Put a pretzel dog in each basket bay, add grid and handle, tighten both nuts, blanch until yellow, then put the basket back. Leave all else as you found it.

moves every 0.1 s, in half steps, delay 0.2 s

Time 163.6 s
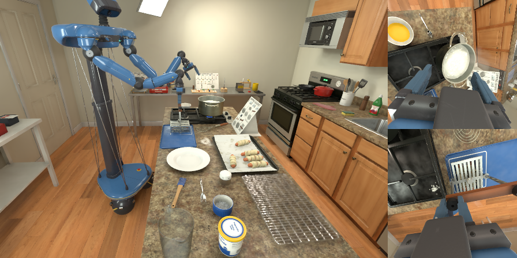C524 R472613640500600500498500400026e395571623 L502574721553585504581450469094e419585715

R500498500500608500500
R500498500500608500500
R500498500500606500500
R500498500500606500500
R500498500500606500500
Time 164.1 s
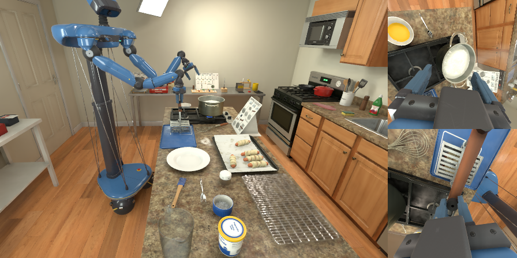C524 R471613640500600500413500450026e395571623 L502574721553585504581450469094e418585715

R500498500500606500500
R498498499500608500500
R498498499500608500500
R500498500499602502500
R500498500500582500500
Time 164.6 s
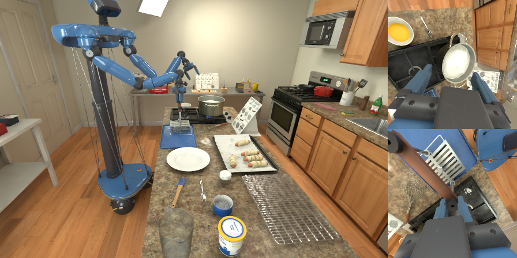C524 R472613640500600500413500549026e395571623 L502574721553585504581450469094e418585715

R498498499500560500510
R498498499500532500509
R498498499500510500500
hold
R498498499500498500500
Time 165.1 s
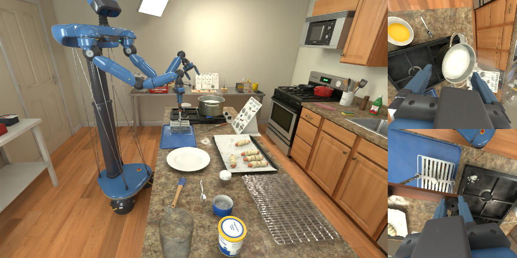C524 R472613640500600500453500588035e395571623 L502574721553585504581450469094e418585715

R499500502500484500500
R499502502500464500500
R500502500500434500500
R500500500500408500500
R500498500500396500500
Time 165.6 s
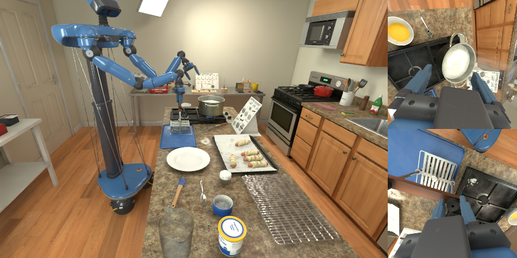C524 R471613640500600500436500577035e395571623 L502574721553585504581450469094e418585715

R500498500500392500500
R498500499500392500500
R498500499500394500500
R500500500500394500500
R499498502500394500500
